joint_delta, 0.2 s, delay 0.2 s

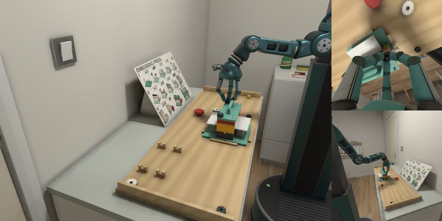R joints 70 22 75 7 -58 169, 262 -460 141, 0 0 -100, -49 87 0, 16, tips 0 -16 153, 14 8 152, -14 8 153. Torso joints 841. Base. Camera 1257 -333 528, -84 -36 -42, -39 92 -1

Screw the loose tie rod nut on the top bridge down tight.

R515501511573471383522t500489499i509505500m490506499 B500500500
